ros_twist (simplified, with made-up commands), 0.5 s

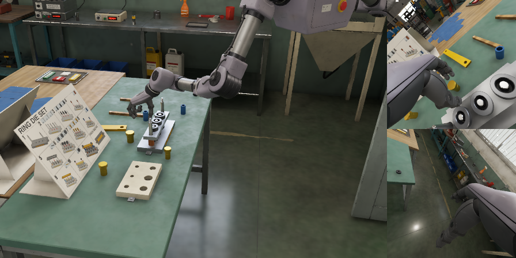R 449 -424 376, 0 0 -100, 100 0 0, 96, tips 15 -12 123, 26 105 124, 5 106 125, -16 106 122, -40 102 103. L 402 525 121, 0 -1 -100, -78 -62 1, 55, tips 15 -12 124, 24 -82 126, 5 -82 125, -12 -41 61, -27 -39 55. Base. Camera -922 1201 869, 71 -51 -48, -58 -82 2

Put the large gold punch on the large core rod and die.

right_twist: {linear: {x: 0.000, y: 0.000, z: 0.000}, angular: {x: 0.00, y: 0.00, z: 0.00}}
right_gripper: {position: 0.096}
right_thumb: {thumb_x: 0.000, thumb_y: 0.000, thumb_z: 0.000}
right_index: {index_x: 0.000, index_y: 0.000, index_z: 0.000}
right_middle: {middle_x: 0.000, middle_y: 0.000, middle_z: 0.000}
right_ring: {ring_x: 0.000, ring_y: 0.000, ring_z: 0.000}
right_little: {little_x: 0.000, little_y: 0.000, little_z: 0.000}
left_twist: {linear: {x: 0.029, y: 0.093, z: -0.072}, angular: {x: 0.02, y: 0.00, z: -0.24}}
left_gripper: {position: 0.056}
left_thumb: {thumb_x: 0.000, thumb_y: 0.000, thumb_z: 0.000}
left_index: {index_x: 0.000, index_y: 0.000, index_z: 0.000}
left_middle: {middle_x: 0.000, middle_y: 0.000, middle_z: 0.000}
left_ring: {ring_x: 0.000, ring_y: 0.002, ring_z: 0.006}
left_little: {little_x: 0.001, little_y: 0.001, little_z: 0.005}
cmd_vel: {linear: {x: 0.000, y: 0.000}, angular: {z: 0.000}}
